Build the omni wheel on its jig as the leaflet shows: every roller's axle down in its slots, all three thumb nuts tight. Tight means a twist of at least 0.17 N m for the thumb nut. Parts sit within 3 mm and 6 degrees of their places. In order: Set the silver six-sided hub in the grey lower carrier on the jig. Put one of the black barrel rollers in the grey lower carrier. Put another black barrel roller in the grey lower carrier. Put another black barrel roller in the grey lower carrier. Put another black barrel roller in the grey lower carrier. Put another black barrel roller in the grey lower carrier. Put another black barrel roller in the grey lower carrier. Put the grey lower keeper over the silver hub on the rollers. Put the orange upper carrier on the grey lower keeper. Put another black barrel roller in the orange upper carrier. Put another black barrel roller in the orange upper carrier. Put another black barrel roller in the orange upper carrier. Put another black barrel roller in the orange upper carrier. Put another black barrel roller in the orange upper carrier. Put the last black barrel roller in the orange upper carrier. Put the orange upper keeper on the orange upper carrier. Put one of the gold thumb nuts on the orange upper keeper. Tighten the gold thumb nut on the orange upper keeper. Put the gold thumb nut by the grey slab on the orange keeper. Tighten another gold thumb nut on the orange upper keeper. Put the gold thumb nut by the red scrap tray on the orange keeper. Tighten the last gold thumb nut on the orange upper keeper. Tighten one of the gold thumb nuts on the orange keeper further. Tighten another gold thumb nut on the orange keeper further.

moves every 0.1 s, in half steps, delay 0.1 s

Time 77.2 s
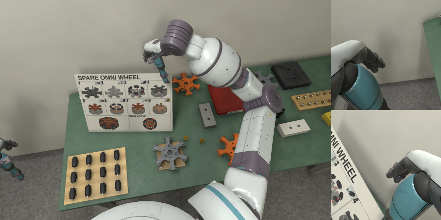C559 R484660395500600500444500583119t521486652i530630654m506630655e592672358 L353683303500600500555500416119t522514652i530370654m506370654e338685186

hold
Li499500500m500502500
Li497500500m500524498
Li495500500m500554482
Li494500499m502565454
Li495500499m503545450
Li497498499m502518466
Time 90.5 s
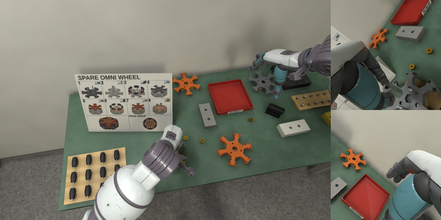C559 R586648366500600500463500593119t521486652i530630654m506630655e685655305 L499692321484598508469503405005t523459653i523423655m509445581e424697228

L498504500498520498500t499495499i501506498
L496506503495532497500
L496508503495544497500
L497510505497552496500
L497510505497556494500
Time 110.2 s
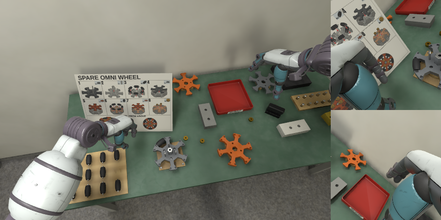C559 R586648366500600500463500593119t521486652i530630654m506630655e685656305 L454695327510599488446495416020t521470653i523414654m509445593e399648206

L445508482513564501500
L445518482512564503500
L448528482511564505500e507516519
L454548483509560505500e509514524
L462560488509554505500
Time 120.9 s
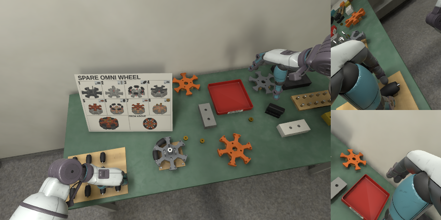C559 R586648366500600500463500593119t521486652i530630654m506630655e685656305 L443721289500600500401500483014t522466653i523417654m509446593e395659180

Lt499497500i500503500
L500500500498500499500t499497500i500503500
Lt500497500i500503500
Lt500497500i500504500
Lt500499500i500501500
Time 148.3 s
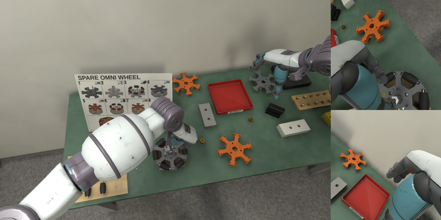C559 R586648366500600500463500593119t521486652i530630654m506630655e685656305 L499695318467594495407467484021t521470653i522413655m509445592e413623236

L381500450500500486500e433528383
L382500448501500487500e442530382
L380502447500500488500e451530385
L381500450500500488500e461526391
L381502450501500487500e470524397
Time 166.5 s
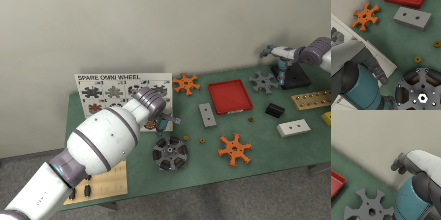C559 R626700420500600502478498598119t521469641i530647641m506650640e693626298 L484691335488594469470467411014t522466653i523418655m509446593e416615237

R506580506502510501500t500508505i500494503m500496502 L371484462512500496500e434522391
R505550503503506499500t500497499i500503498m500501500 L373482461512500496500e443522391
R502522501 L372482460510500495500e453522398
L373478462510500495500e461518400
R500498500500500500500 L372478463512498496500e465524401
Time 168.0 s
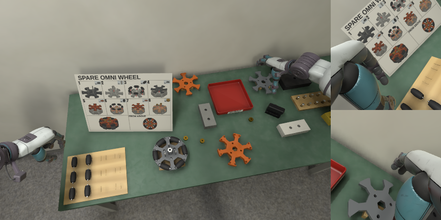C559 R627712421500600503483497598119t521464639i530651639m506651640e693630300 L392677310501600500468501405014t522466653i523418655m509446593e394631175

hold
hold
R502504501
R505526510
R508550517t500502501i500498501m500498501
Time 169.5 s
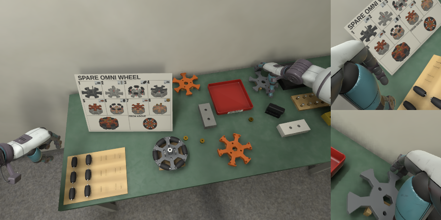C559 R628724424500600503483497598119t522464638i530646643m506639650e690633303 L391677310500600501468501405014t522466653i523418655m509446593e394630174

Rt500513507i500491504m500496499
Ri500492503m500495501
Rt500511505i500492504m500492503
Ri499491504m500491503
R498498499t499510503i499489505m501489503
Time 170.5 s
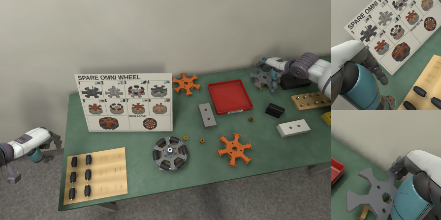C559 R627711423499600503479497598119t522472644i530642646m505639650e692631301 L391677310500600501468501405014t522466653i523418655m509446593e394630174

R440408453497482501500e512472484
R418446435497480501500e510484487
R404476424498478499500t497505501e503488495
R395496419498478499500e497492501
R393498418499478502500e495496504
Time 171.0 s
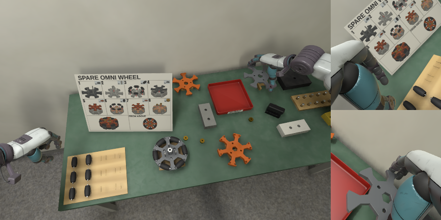C559 R608695408499600503462497593119t522473644i531643646m506639650e695625297 L391677310500600501468501405014t522466653i523418655m509446593e394631174

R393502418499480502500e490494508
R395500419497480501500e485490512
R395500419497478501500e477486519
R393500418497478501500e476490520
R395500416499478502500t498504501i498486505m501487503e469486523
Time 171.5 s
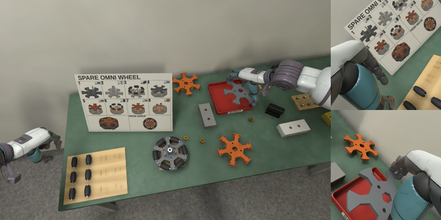C559 R580695386499600502446498584119t522474644i531643646m506640650e691623300 L391677310500600501468501405014t522466653i523418655m509446593e394630174

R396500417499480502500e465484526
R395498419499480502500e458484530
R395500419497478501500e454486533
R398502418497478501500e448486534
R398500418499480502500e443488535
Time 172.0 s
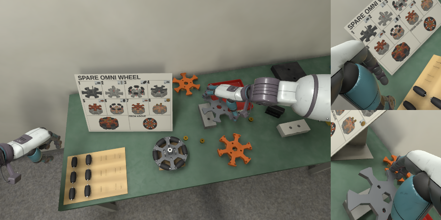C559 R550695362498600501429498570119t521476645i530636649m506631653e678618309 L391677310500600501468501405014t522466653i523418655m509446593e394630174

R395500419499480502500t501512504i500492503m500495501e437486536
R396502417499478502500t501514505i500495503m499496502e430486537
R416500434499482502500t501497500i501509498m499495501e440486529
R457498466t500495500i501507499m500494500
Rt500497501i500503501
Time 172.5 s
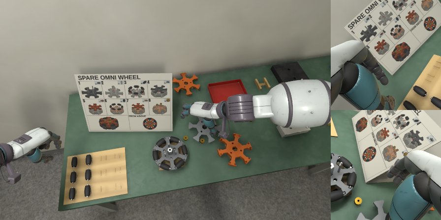C559 R528695345498600501419498559119t521483648i530633651m506623655e664615316 L391677310500600501468501405014t522466653i523418655m509446593e394630174

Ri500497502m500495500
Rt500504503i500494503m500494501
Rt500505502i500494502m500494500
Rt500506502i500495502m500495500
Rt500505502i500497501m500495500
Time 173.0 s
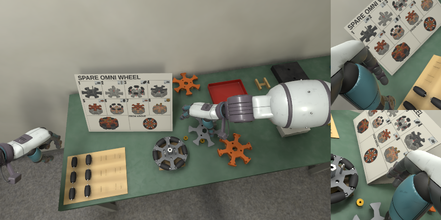C559 R528695345497600500419497559115t521486651i530628654m506614654e663615317 L391677310500600501468501405014t522466653i523418655m509446593e394630174

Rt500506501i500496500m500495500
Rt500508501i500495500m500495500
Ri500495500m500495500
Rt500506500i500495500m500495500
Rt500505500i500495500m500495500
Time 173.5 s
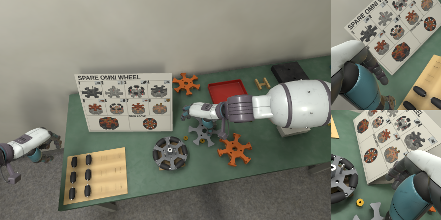C559 R528695345497600500419497559095t521497653i530620655m506605654e663615317 L391677310500600501468501405014t522466653i523418655m509446593e394630174

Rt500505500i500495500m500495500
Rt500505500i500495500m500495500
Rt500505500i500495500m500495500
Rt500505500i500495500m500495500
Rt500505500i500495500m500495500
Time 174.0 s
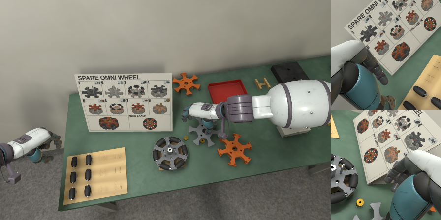C559 R528695345497600500419497559079t521505653i530611655m506598655e663615317 L391677310500600501468501405014t522466653i523418655m509446593e394630174

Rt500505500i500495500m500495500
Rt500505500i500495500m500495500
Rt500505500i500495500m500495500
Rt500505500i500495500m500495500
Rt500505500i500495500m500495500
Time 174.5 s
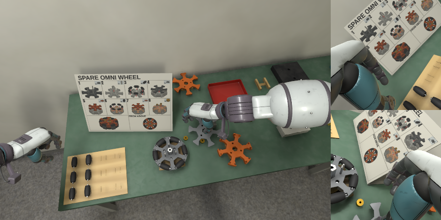C559 R528695345497600500419497559065t522512653i529604655m506590655e663615317 L391677310500600501468501405014t522466653i523418655m509446593e394630174

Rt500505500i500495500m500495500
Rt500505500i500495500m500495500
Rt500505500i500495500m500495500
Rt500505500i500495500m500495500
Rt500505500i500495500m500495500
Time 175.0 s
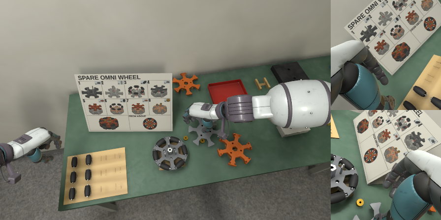C559 R528695345497600500419497559049t522520653i529596655m506582655e663615317 L391677310500600501468501405014t522466653i523418655m509446593e394630174

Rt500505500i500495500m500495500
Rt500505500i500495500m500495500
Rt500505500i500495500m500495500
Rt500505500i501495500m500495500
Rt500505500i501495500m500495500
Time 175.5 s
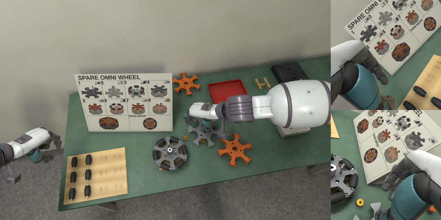C559 R528695345497600500419497559032t522528653i530587655m506573655e663615317 L391677310500600501468501405014t522466653i523418655m509446593e394630174

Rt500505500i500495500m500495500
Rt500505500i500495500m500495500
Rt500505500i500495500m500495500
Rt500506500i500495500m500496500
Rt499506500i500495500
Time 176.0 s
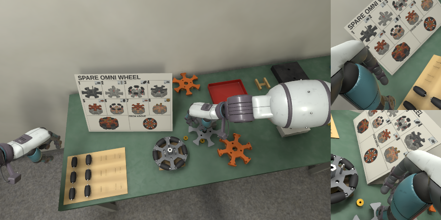C559 R528695345497600500419497559018t522535653i530580655m506566655e663615317 L391677310500600501468501405014t522466653i523418655m509446593e394630174

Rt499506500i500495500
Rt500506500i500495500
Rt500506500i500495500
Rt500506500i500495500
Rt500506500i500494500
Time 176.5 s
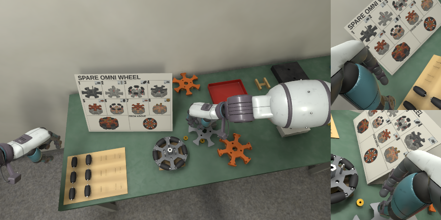C559 R528695345497600500419497559002t521545654i530571655m506564655e663615317 L391677310500600501468501405014t522466653i523418655m509446593e394630174

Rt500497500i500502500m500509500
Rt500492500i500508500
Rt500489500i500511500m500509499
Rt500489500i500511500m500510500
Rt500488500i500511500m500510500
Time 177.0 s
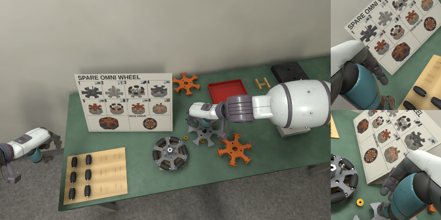C559 R528695345497600500419497559018t521538654i530578655m506574654e663615317 L391677310500600501468501405014t522466653i523418655m509446593e394630174

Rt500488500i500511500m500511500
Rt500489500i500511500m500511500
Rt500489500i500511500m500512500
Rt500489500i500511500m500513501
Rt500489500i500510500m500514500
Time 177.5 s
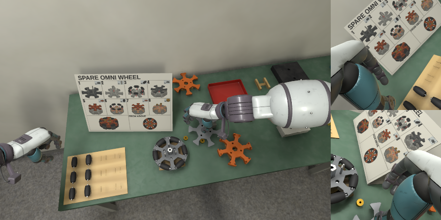C559 R528695345497600500419497559054t521520654i530596655m506593654e663615317 L391677310500600501468501405014t522466653i523418655m509446593e394630174

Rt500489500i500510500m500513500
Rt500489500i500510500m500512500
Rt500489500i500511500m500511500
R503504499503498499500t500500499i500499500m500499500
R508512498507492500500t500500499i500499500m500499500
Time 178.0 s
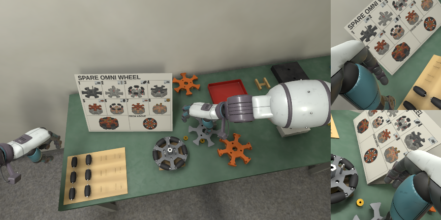C559 R528695345497600501419497559089t521503654i530613655m506613655e663615317 L391677310500600501468501405014t522466653i523418655m509446593e394630174

R515522498513482498500t500498500i500502500m500502500
R524532499518474494500t500492500i500508500m500508500
R531540500523468493500t500490500i500510499m500510499
R535548500527464491500t500490500i500510500m500511500e526512488
R536548499528464489500t500490499i500510499m500511500
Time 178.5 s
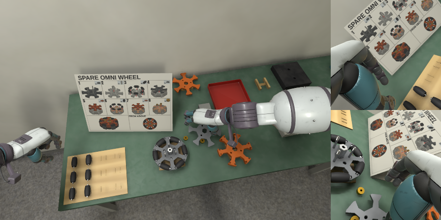C559 R534703345499599516408493539103t521496653i530620655m506620654e668619315 L391677310500600501468501405014t522466653i523418655m509446593e394630174

R532542498525468487500t500490498i500509498m500510499
R525534497519472488500t501490496i500510496m500510497
R519526500512480491500t501489495i500511495m500510495
R512518500508488495500t500489494i500511494m500511494
Rt501488493i500511493m500511493
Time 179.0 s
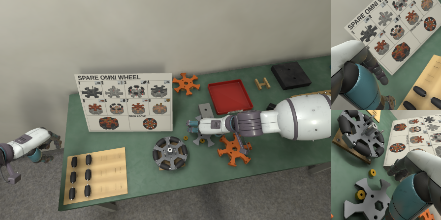C559 R541712345502594534401497513119t522477647i530638649m506639649e673621313 L391677310500600501468501405014t522466653i523418655m509446593e394631174

Rt500489493i500510492m500511492
hold
R502500501t499497497m500503497
R501506503501500498500
R496522510502500497500
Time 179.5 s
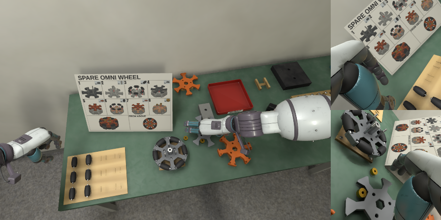C559 R541713345502594534401497513119t522467641i530648641m506649642e673621313 L391677310500600501468501405014t522466653i523418655m509446593e394631174

R493534515
R495536516499500497500e483512513
R497532512e485506509
R499526509
R504524505
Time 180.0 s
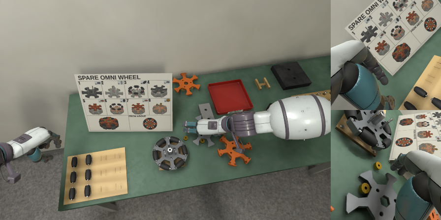C559 R541721349504594535401500513119t521467641i530648641m506649642e669623316 L391677310500600501468501405014t522466653i523418655m509446593e394630174

hold
hold
R500500500
Rt500503501i500498502m500498502
Rt500505503i500495504m500496504
Rt500505503m500495504
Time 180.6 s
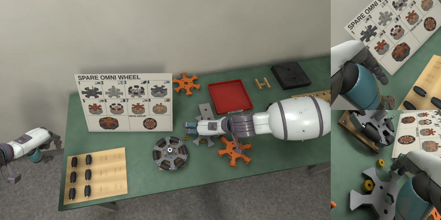C559 R541723349504594535401499513119t521468641i530648641m506649642e669625316 L391677310500600501468501405014t522466653i523418655m509446593e394631174

Rt500504503i500494504m500495504
Rt500498499i500499500m500495504
Rt500499499i499498501m500499500
Rt500506502i499495502m500499499
Rt500513505i499492503m500498499
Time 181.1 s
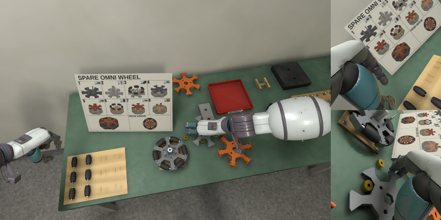C559 R541723349504594535401499513119t521471643i530644645m506643646e669625316 L391677310500600501468501405014t522466653i523418655m509446593e394631174

Rt500513505i500491503m500496500
Rt500514505i500488505m500493502
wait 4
Rt500507503i500492503m500496501
Rt500501500i500499500m500499500
Rt498499500i500500499m500500499
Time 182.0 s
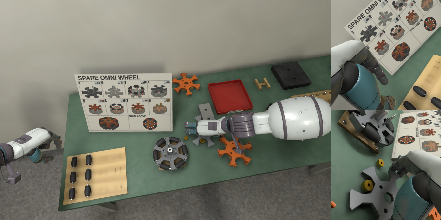C559 R541723349504594535401499513119t522474644i530645645m505644646e669625316 L391677310500600501468501405014t522466653i523418655m509446593e394631174

Rt497499499i499500500m500500499
Rt497498499i499500500m500500499
Rt501498498m500501499
Rt500496498i500502498m500503498
Rt501496498m500503498
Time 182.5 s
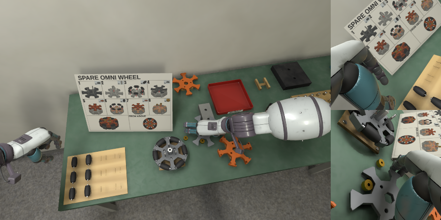C559 R541723349504594535401499513119t521472642i530647643m505646644e669625316 L391677310500600501468501405014t522466653i523418655m509446593e394631174

Rt500497498i500502498
hold
Rt502500500i500499500
Rt503500500
hold
R498500499501498498500
R497500498t501503501i500499501m501497502
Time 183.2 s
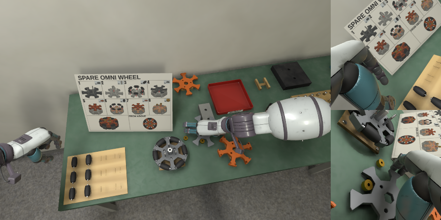C559 R541723349504594535401499513119t520468641i530648641m505649643e669625316 L391677310500600501468501405014t522466653i523418655m509446593e394631174

Rt501505503i500496503m501495504
Rt501505503i500496503m500495504
Rt501503503i500496504m500495504
R500502500t501502501i500499500m500499500
Rt501507503i500496501m500497499
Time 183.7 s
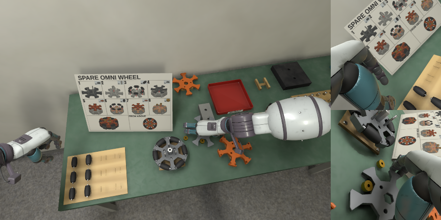C559 R540722349504593535401500512119t521471643i530645644m506644647e668625316 L391677310500600501468501405014t522466653i523418655m509446593e394631174

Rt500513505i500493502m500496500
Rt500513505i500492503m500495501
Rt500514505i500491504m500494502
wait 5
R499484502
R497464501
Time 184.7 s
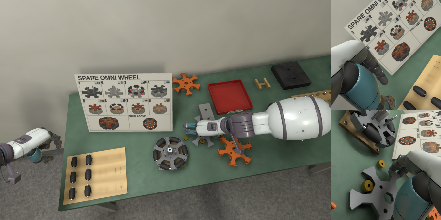C559 R540722349504594535401500512119t521474644i530644644m506644646e668624316 L391677310500600501468501405014t522466653i523418655m509446593e394631174

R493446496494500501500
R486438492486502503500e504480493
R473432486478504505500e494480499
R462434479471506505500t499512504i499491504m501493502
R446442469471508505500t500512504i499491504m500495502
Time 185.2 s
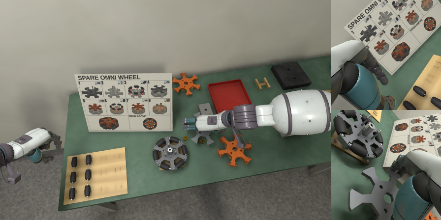C559 R536707346502597524401499514119t521481647i530639646m506640647e667618315 L391677310500600501468501405014t522466653i523418655m509446593e394631174

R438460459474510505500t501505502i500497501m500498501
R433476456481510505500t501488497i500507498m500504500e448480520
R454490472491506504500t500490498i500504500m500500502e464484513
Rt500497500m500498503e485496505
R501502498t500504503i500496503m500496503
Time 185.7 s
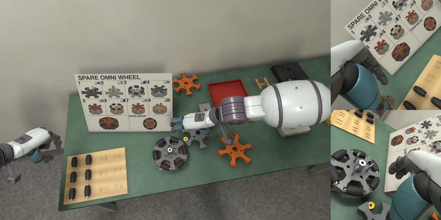C559 R522700337500600508402499521119t522478647i530640647m506640649e658614319 L391677310500600501468501405014t522466653i523418655m509446593e394631174

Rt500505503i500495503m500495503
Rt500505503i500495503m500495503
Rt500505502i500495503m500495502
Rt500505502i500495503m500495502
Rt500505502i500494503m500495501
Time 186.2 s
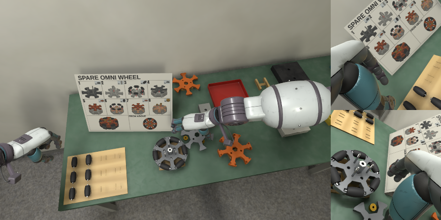C559 R522700337500600508402498521119t521485651i530634652m506632654e658614319 L391677310500600501468501405014t522466653i523418655m509446593e394631174

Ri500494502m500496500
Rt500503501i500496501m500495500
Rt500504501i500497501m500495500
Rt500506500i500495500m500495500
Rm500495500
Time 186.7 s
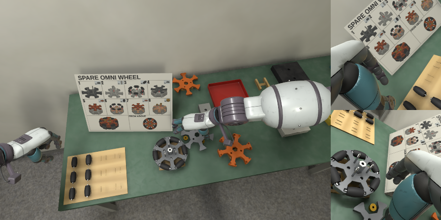C559 R523700337500600508402498521114t521491653i529626655m506624654e658614319 L391677310500600501468501405014t522466653i523418655m509446593e394631174

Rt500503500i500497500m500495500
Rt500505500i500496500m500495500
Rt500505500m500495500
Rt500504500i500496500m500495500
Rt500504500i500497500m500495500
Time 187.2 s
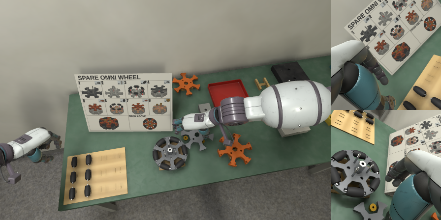C559 R522700337500600508402498521096t522500653i529618655m506616654e658614319 L391677310500600501468501405014t522466653i523418655m509446593e394631174

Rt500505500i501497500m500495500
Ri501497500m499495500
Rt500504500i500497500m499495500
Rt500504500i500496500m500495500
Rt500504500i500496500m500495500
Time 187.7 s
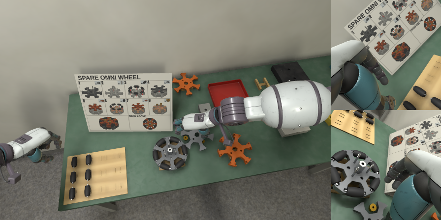C559 R522700337500600508402498521083t522506653i530612655m505607654e658614319 L391677310500600501468501405014t522466653i523418655m509446593e394631174

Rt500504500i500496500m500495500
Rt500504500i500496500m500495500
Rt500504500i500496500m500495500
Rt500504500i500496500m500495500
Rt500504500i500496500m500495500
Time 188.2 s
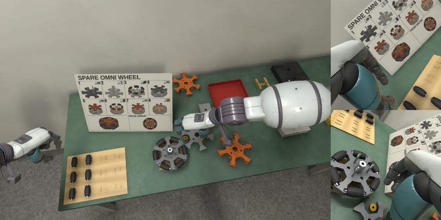C559 R522700337500600508402498521071t522512653i530606655m506600655e658614319 L391677310500600501468501405014t522466653i523418655m509446593e394631174

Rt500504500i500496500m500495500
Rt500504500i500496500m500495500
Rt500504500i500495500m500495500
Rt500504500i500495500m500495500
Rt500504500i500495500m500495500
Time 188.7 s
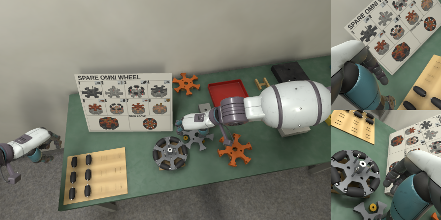C559 R522700337500600508402498521058t522518653i530600655m506592654e658614319 L391677310500600501468501405014t522466653i523418655m509446593e394631174

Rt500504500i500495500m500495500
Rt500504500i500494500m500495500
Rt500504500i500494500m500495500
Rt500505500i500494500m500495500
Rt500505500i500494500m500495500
